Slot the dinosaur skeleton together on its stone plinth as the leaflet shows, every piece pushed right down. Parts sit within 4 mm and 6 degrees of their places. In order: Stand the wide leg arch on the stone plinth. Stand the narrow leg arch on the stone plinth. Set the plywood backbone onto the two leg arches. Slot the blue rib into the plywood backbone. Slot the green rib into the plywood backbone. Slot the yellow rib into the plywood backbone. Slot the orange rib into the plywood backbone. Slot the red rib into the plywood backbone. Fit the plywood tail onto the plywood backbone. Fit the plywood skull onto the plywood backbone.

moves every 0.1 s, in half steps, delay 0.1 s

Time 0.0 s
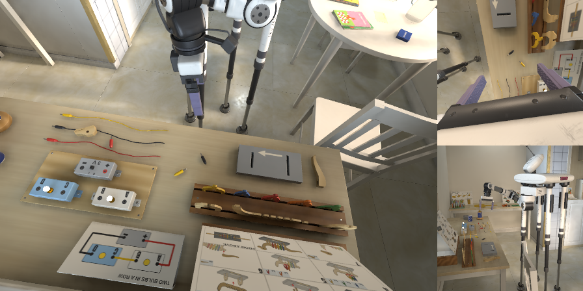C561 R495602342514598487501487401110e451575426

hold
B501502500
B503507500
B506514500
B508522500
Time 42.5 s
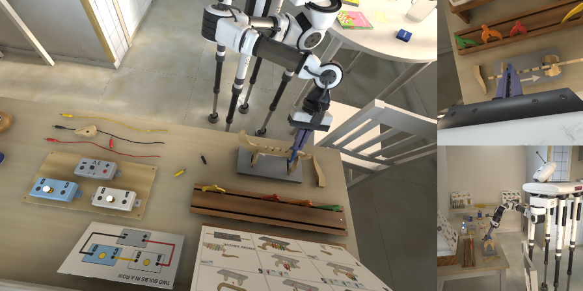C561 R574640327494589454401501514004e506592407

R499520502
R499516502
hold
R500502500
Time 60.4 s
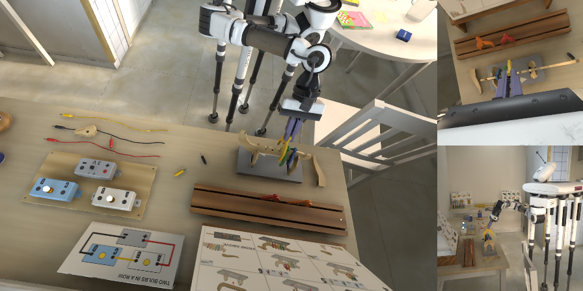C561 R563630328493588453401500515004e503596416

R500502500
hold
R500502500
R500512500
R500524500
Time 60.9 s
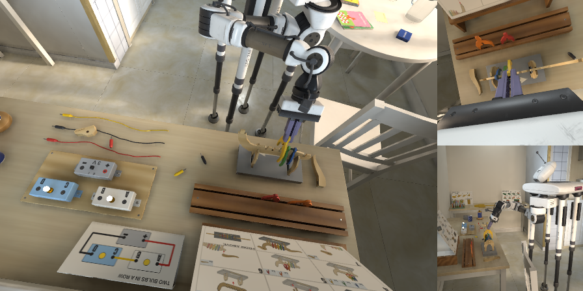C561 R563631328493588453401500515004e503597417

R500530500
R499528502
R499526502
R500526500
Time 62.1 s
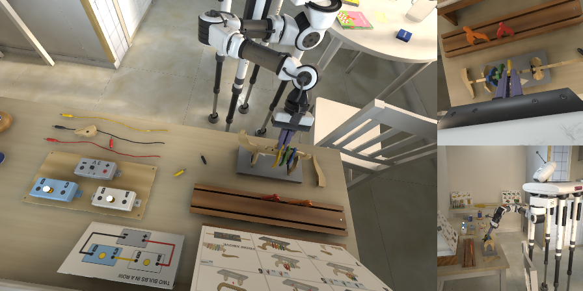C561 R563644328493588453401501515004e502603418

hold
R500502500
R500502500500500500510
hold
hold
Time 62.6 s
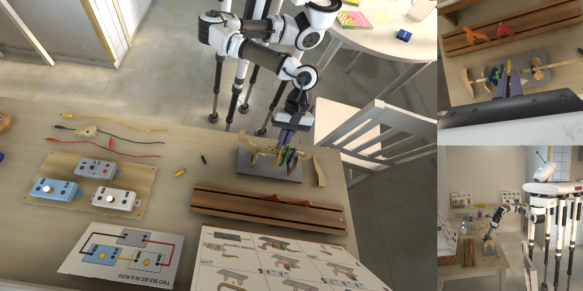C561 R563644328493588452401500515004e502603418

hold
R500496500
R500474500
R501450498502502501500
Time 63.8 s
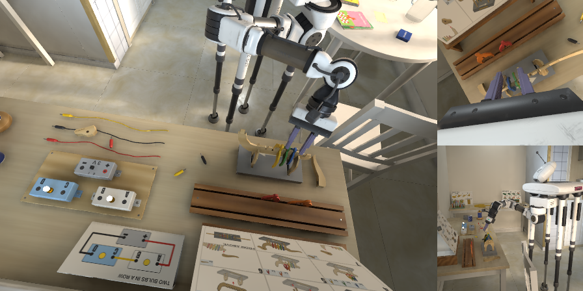C561 R567630318479590461414503551031e511588396

R515506465503538497500
R517506466502540496500
R517508466502540496500
R517508466503538497500e541490446
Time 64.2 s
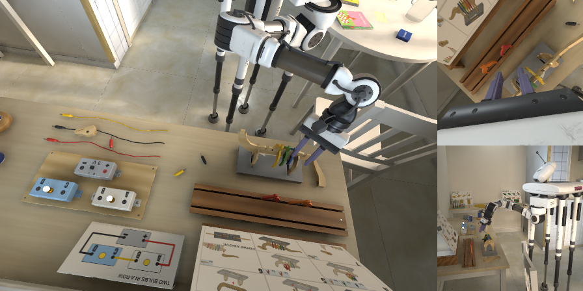C561 R571632311472591470432503574031e519586383

R517510466503538497500
R519510467502538496500
R519514467502538496500
R519516467502538496500e544502454
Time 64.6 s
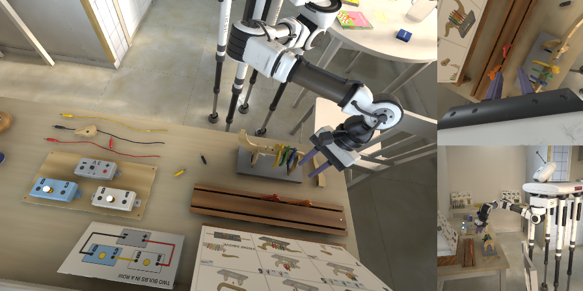C561 R574633304467592480453503588031e526585375

R519520467502540496500e548484460
R519520467503540497500e549482462
R519522467502538496500e545500463
R519528467502538496500e543516462
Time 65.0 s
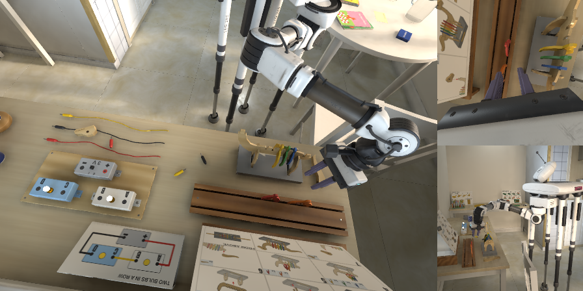C561 R578637297465593492481501598031e535584366

R518534469502538496500
R518538469502534496500
R512552477501524498500
R507562488501514498500
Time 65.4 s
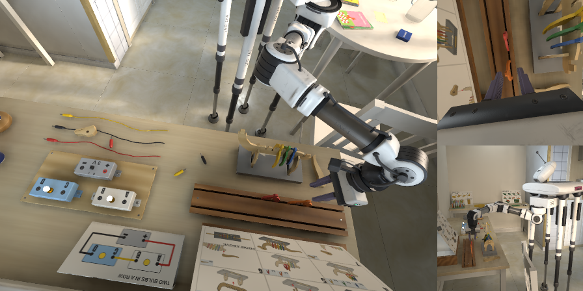C561 R582645290467594504510500599031e546591357

R502558496
R500546500e499518497
R500526500
R500510500
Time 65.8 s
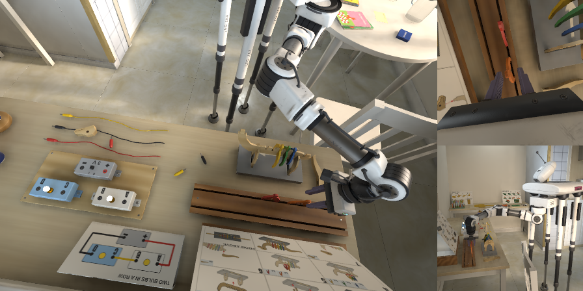C561 R583657289468595505514499599031e546595356

hold
hold
R500498500500500500468
hold
hold
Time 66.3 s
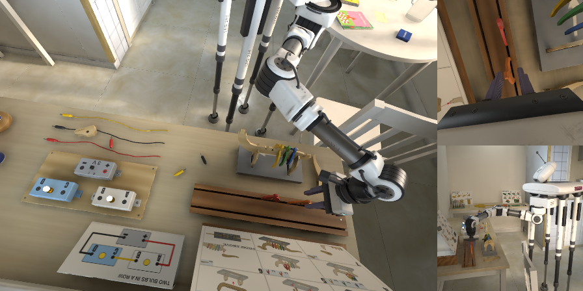C561 R583657289468595505514499599031e546595356

hold
hold
hold
R500498500
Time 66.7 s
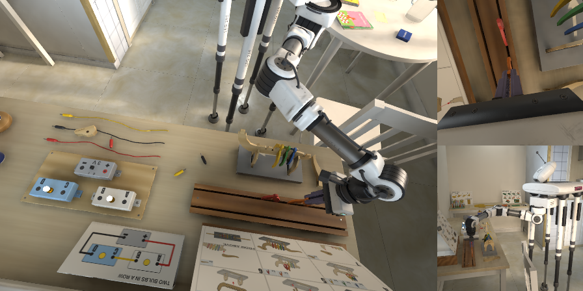C561 R583657289468595505514499599005e546595356

R500478500
R501454498500498500500
R499434497500486500500
R499426497499472502500e498456510
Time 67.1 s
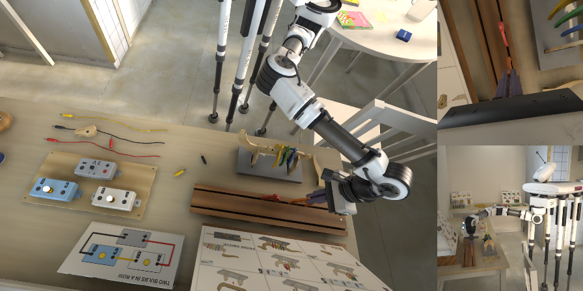C561 R583651289468595505512499599004e546592357

R499424497499466502500e494454515
R499428497500464500500e494460515
R496436500502462501500e488466519
R493440506502462501500e484468521
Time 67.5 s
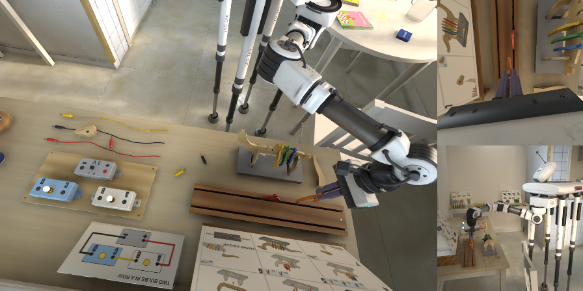C561 R583635288467594496487500599004e544583360

R486446511500464500500
R482452516500464500500
R475460522500464500500
R470466528500462500500
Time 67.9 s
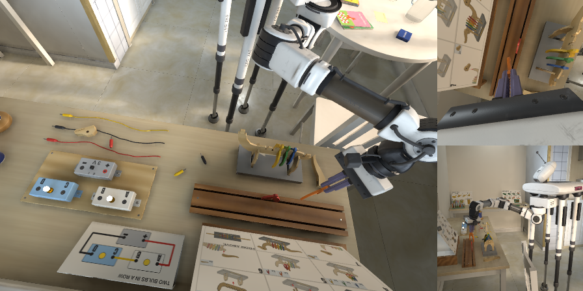C561 R580625290469594488464499593004e540579365

R466470533501462498500
R463474536503464499500e451490553
R462476538502464501500
R461476540500464500500
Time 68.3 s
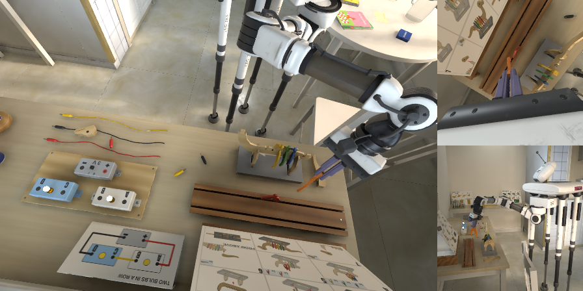C561 R573619297474595481440499580004e529577375

R461478540500464500500
R461478540500464500500
R463478541500462500500
R466480544503462499500e460512561
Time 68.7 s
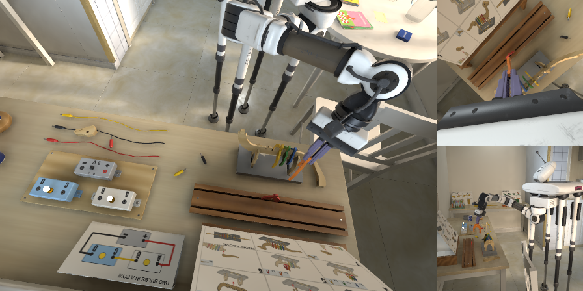C561 R565614306480594474420499561004e519578387

R470484548503464499500e465512561
R474488554500464500500e466516564
R483496565500464500500
R490504572500464500500
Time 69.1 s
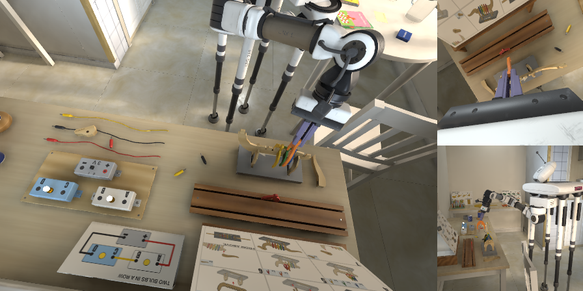C561 R558610318489594469406500533004e509582404

R495528561503472499500
R499552543503480499500e478544541
R499572522e484544526
R501580507e490542513
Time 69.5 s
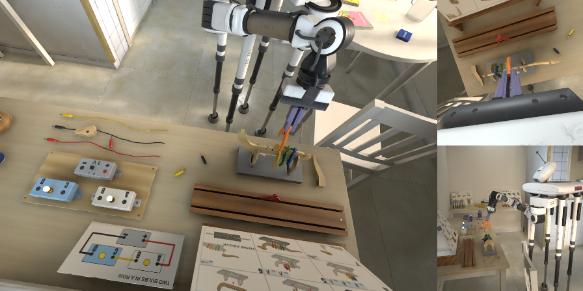C561 R557615329495595468401500516004e505589412

R500570500500500500500e492536508
R500550500
R500526500
hold
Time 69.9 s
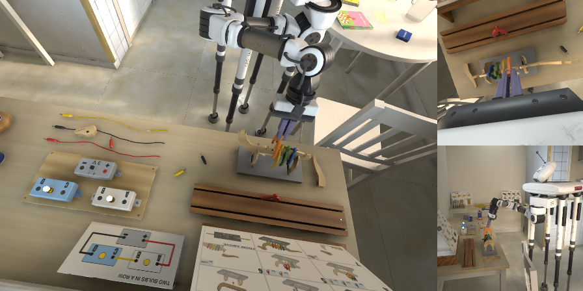C561 R557630329495595468401500515004e503597414

hold
hold
R500514500
R500528500
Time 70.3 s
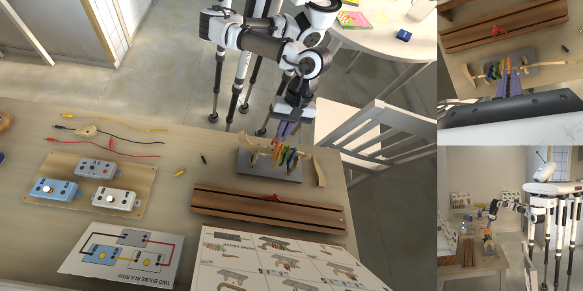C561 R557632329495595468401500515004e503598414

R500530500
R500526500
R500526500
R500528500
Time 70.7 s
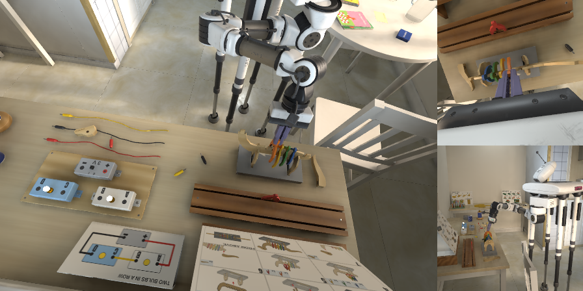C561 R557637329495595468401500515004e503601414

R500526500
R500524500e498508506
R500522500e498506506
R499520502e502504501
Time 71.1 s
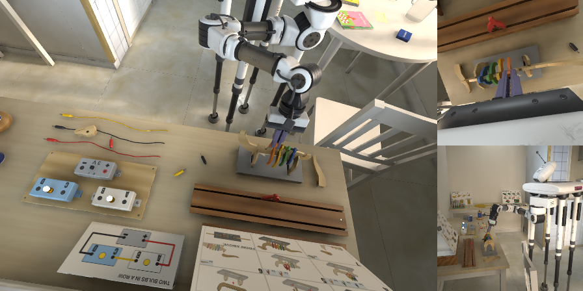C561 R557643329495595468401500515004e503604415

R500512500
hold
hold
hold
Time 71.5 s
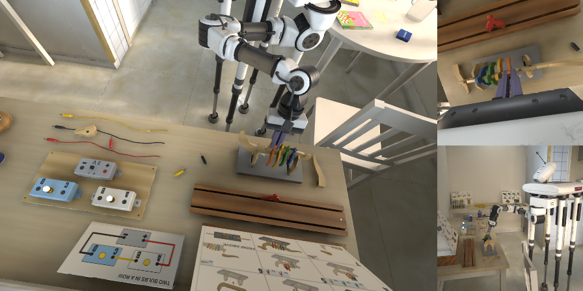C561 R557644329495594468401500515004e503605415

R500504500
R500502500502500501510
hold
hold
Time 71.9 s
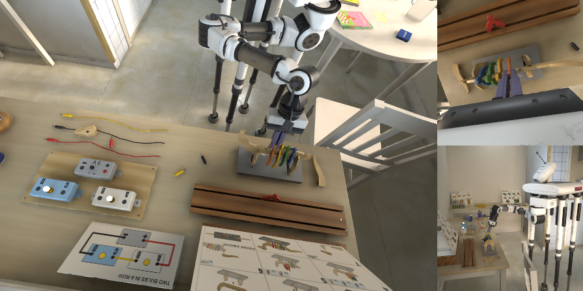C561 R557644329495595468401500515004e503604415

hold
hold
hold
R500494500
R500474500
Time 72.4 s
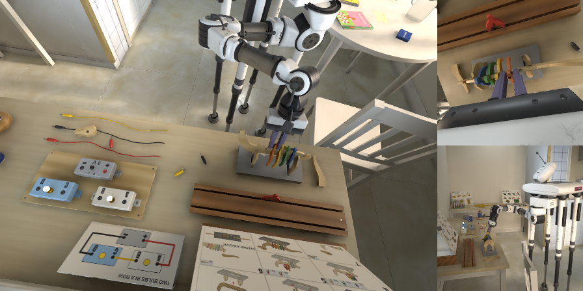C561 R557644329495595468401500515014e503604415

R499452497500502500500
R500438491500510500500
R501438483499520502517
R501458472497530503500e513456464
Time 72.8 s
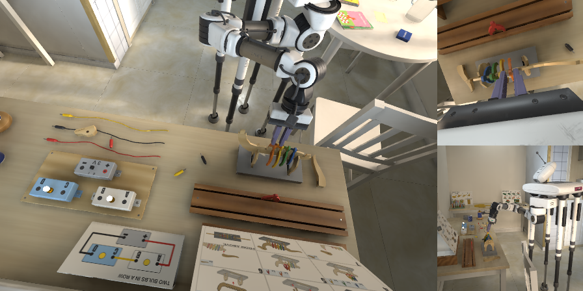C561 R557636329494595468402500518014e503600413

R501484468497536503500e518458460
R500500465498538504500
R499504467498540504500
R499504467497540503500
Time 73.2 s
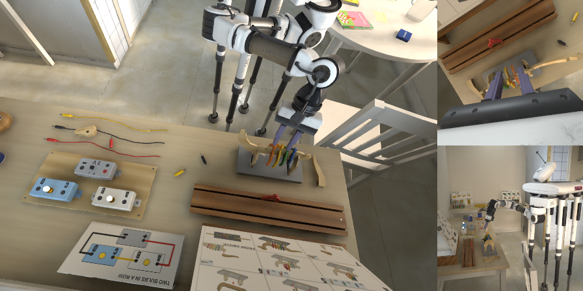C561 R557630322484594470409498541031e507592405

R499504467497538503500
R499504467498538504500
R501506468498540504500
R501506468497540503500e529484454
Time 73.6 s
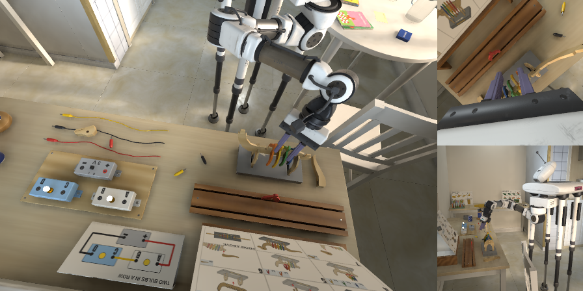C561 R557631315474593474425497566031e511589395

R501508468497538503500e531484454
R501510468498538506500
R503514469498538504500
R501516468497538503500e535478461
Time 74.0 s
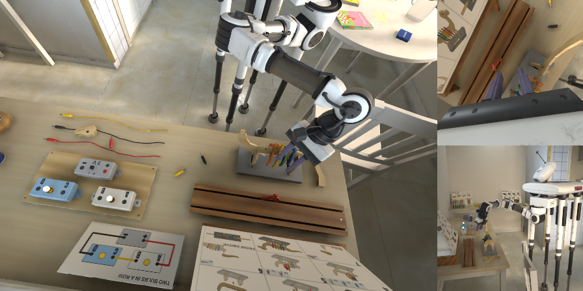C561 R557633307464592483450496586031e519586383

R500518470497540503500e537472464
R500520470497540503500e536488461
R503528469497538503500
R503532469497538503500
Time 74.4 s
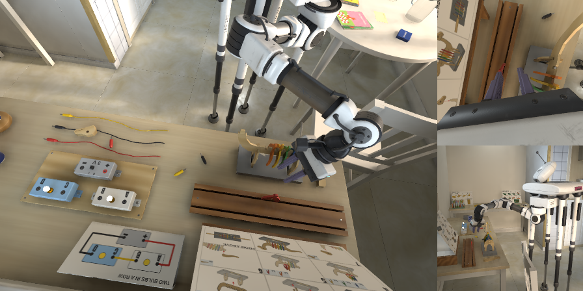C561 R558637302459591492474497596031e525583376

R502534470498538504500
R502538470498538504500e539508460
R503544473497534503500e539498465
R502552481497524503500e526510474
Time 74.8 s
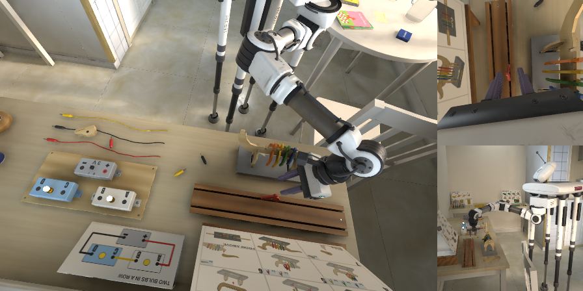C561 R558645294456589504505498600031e535586366

R500562489499512502500e512528483
R500560496500504500500e501530492
R501546498
R499526502
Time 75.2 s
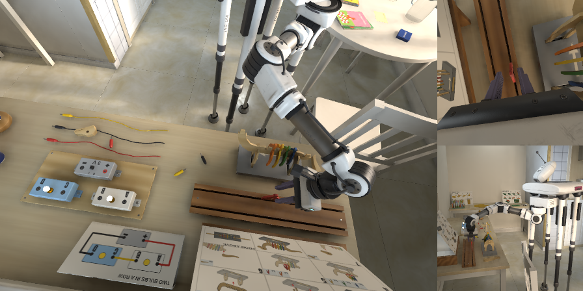C561 R558656292455589507514499599031e537591363

R500510500
hold
hold
R500500500500500500468
hold
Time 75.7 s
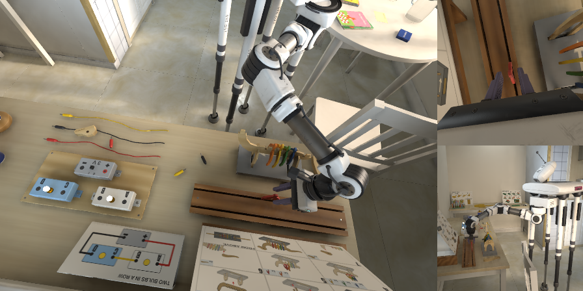C561 R558660292455589507514499599031e536593363

hold
hold
hold
hold
hold
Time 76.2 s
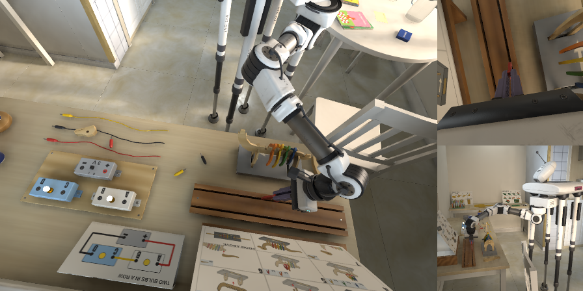C561 R558660292455589507514499599005e536593363

hold
R500496500
R500474500
R501450498500496500500
R501430498500484500500
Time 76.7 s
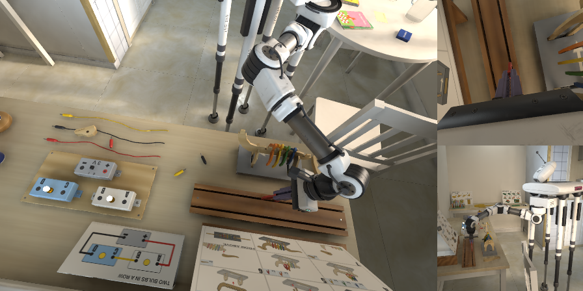C561 R558658292455589507514499599004e536592363

R499422497499470502500e490452522
R499422497500464500500e489450526
R499426497500462500500e488454528
R497434501500460500500
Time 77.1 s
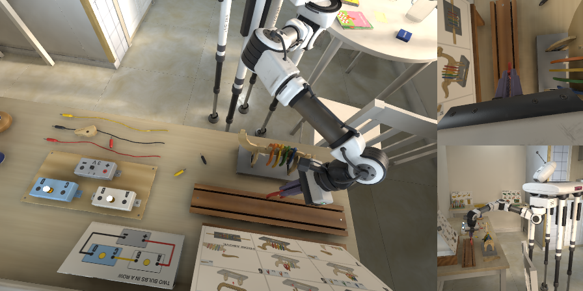C561 R558642292455589498495500600004e535583367

R497440507500460500500
R494448513500462500500
R492456518500462500500
R490462522500462500500
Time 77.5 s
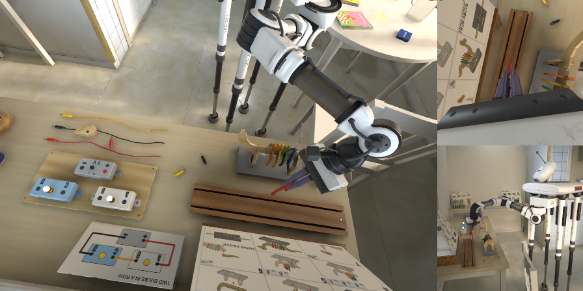C561 R557628294458589484464500593004e528575377

R488466528502462501500e461496549
R488470532502460501500e458514547
R487474536500460500500
R484474537500462500500
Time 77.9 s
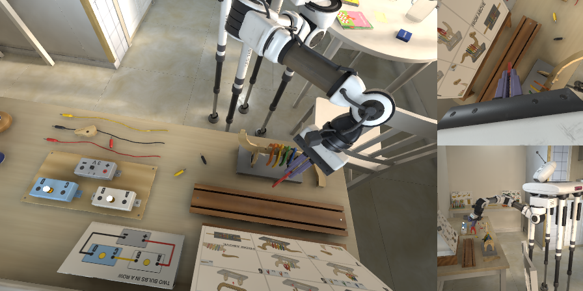C561 R555621300464589472438499579004e519576388

R486474537501462498500
R488478538501462498500
R488480538500462500500
R488480543500462500500
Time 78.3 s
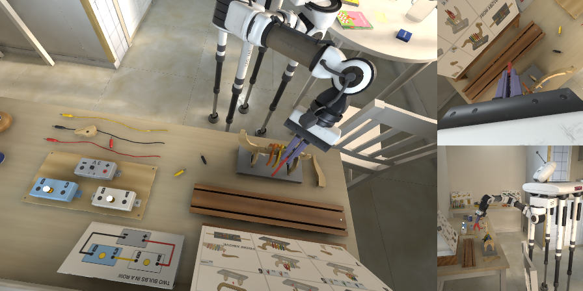C561 R552616307472589464421500561004e514578397

R492482549502462501500
R497488557503460499500e472522569
R500496565501460498500e473530573
R503510569501464498500e473542573
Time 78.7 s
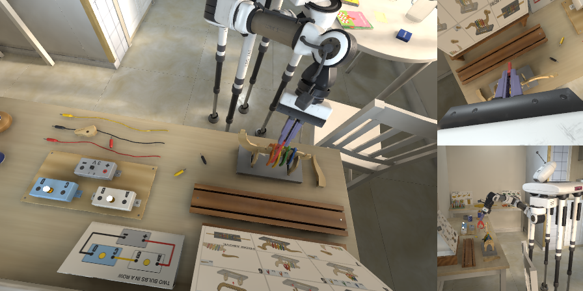C561 R551613319485589458405499532004e506584415

R506528566500470500500e478546565
R506558542500482500500e485546546
R502578516
R499574502503498499500
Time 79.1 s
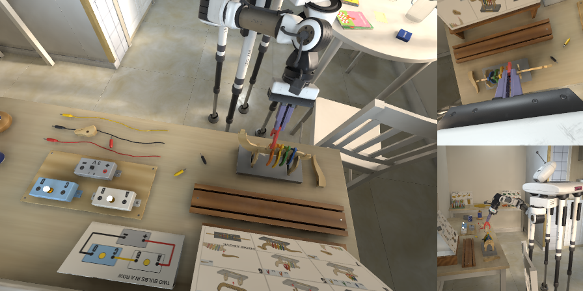C561 R552621330493589455401500515004e502594425

R500556500
R500530500
hold
R500500500
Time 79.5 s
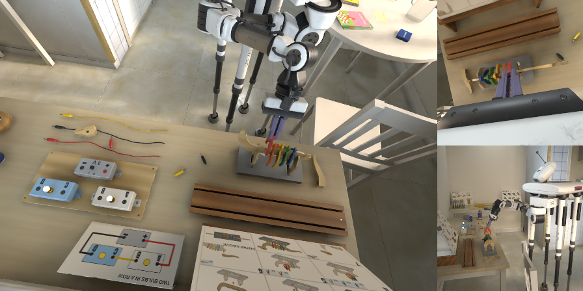C561 R552631330494589456401500514004e502598425

hold
R500502500
R500512500
R500524500498502499500
R500528500
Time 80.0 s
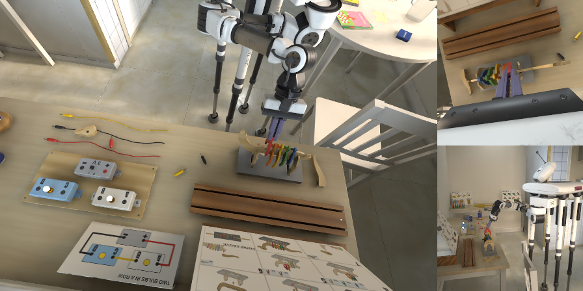C561 R552633330494589455401500515004e501600425

R500528500e500506504
R500526500e500504504
R500528500e499512502
R500526500
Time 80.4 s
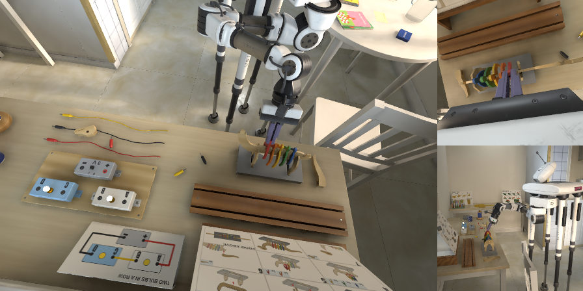C561 R552638330494589455401501515004e501601426

R500524500
R500522500
R500520500
R500512500
